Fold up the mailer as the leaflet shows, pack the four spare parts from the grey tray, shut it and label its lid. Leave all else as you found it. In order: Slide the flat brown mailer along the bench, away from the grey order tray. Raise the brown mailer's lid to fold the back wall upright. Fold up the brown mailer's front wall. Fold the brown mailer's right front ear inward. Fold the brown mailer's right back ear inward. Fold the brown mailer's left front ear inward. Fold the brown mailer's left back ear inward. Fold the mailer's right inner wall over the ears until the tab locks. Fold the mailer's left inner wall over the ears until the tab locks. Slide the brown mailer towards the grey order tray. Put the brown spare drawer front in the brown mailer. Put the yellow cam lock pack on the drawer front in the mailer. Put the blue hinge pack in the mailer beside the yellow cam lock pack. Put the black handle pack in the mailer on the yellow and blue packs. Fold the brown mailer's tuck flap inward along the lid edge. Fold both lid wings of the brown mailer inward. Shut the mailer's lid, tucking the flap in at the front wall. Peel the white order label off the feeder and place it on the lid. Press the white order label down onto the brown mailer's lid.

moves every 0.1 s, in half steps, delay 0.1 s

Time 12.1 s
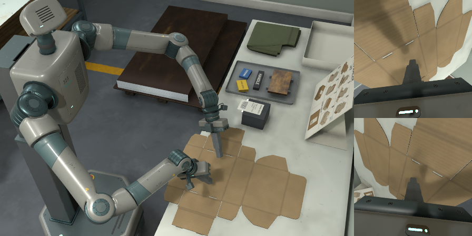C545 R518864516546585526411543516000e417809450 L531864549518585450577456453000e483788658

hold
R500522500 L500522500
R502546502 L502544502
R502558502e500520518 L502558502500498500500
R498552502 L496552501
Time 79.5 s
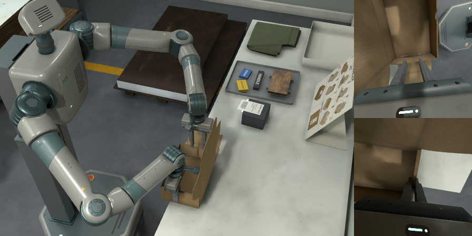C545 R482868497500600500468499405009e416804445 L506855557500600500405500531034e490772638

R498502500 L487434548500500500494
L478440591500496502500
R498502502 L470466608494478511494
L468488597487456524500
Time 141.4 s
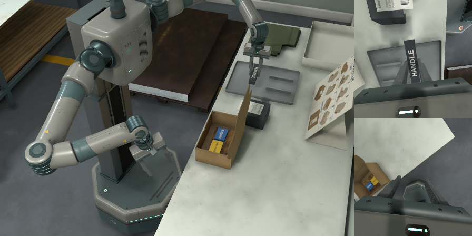C545 R468833510524597508411526463084e370774479 L580847666500600500406500533031e551756742

L410494353
L412498351
L414500350498502502500
L417500348e557504355
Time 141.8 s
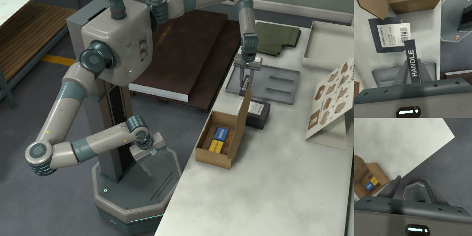C545 R468832510524597508411526462084e370774479 L566847641500600500406500533031e561757723

Re502500500 L419500347
L419500349500502500500
L419498349
L419500349
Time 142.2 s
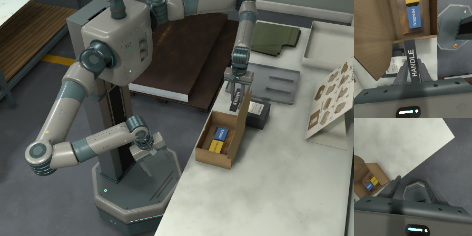C545 R468832509525597508411526463084e370774479 L552847615500600501406500534031e569757695

L421500349
L421500349
L421500349
L423500358e474514341
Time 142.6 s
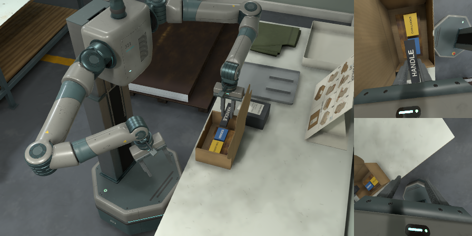C545 R467833509525597508411526463084e370774479 L539847590500600501406499535031e568760667

L444498400
L468498448
hold
hold
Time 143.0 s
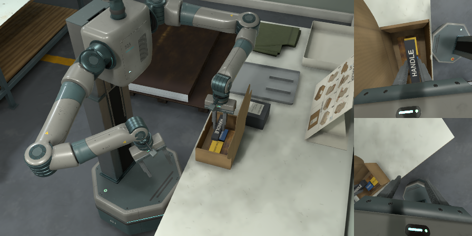C545 R467833509525597508411526463084e370774479 L531847577500600501406500535031e565761652

hold
hold
hold
L500528502
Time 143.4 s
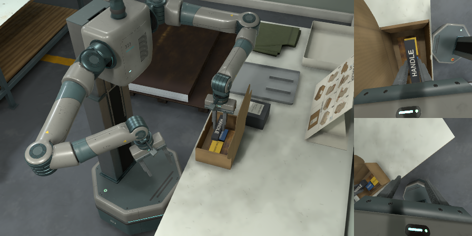C545 R467833509525597508411526463084e370774479 L531847577500600500406500535031e565761653

L501560504
L501584504
L499588504
L499572504
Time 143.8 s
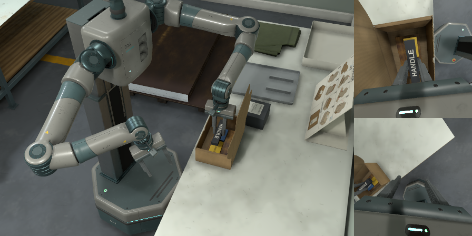C545 R467833509525597508411526463084e370774479 L532859577500600501406499535031e564769652

L497554503
hold
L500512502
L500502502
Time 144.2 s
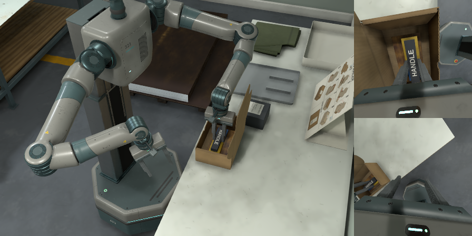C545 R467833509525597508411526463084e370774479 L531866577500600500406500535031e563773652

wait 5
L501498504
hold
hold
hold
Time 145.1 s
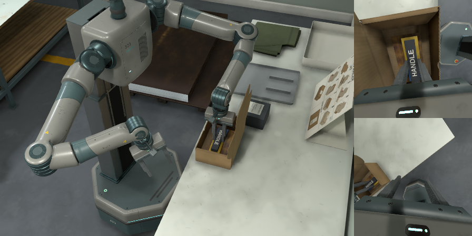C545 R467833509525597508411526463084e370774479 L532866577500600500406500535031e563773652

hold
L498498502500500500511
hold
hold
hold
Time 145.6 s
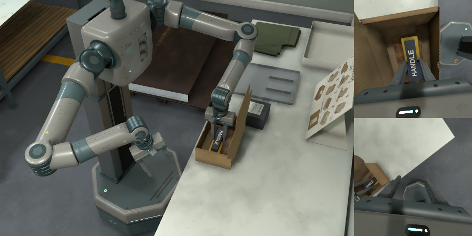C545 R467833509525597508411526463084e370774479 L531866577500600500406500535042e563773652

L499470504e504478501
L501418504e509446504
L506380520498500500500e517422526
L513368550494500499500e524416567
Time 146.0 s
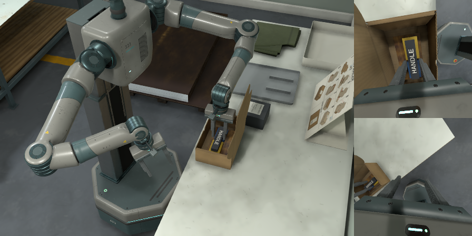C545 R467833509525597508411526463084e370774479 L532856578500600500406500535042e565766653

L525390590492502498500
L536424623488502499500
L544452643486502499500
L548468652486502499500
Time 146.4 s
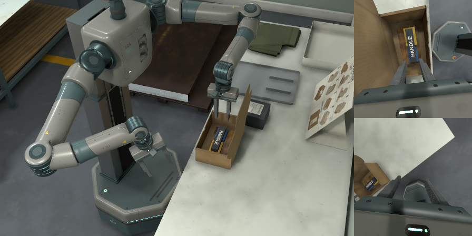C545 R467832509525597508411526463084e370774479 L538841595501600493407503535042e569757676

L546472654486502499500e485482706
L546474654486502497500
L546474654486502497500
L545474655484502497500
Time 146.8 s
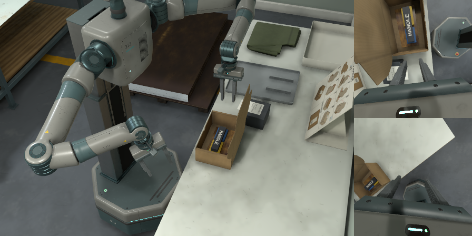C545 R467832509525597508411526463084e370774479 L546837620502599484407508536042e565755712

L548474654484502497500
L545474655484502498500
L537480627488502497500
L522486579
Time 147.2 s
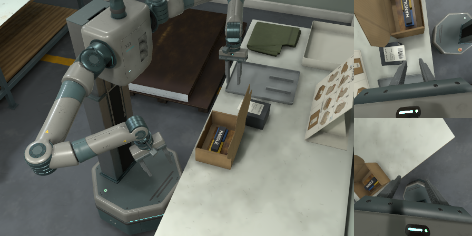C545 R467832510525597508411526463084e370774479 L554833645503597475408512536042e549755746

L509494533
hold
hold
hold
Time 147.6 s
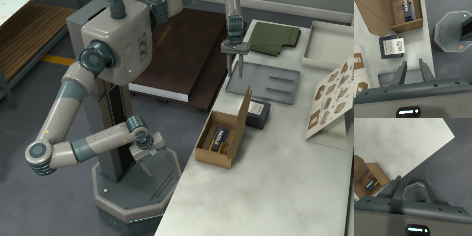C545 R468833509525597508411526463084e370774479 L556832649503597474408513537042e545755750

hold
hold
L498498502 B497498503
B488491511
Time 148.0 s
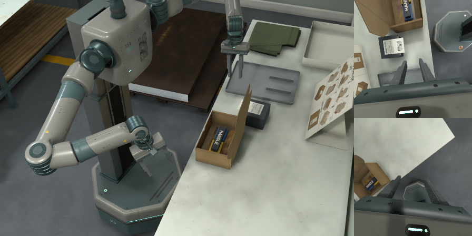C545 R468832510524597508411526462084e370774479 L555832650504597474408513536042e544755751

B476482522
B465474533
B458469540
B455466542
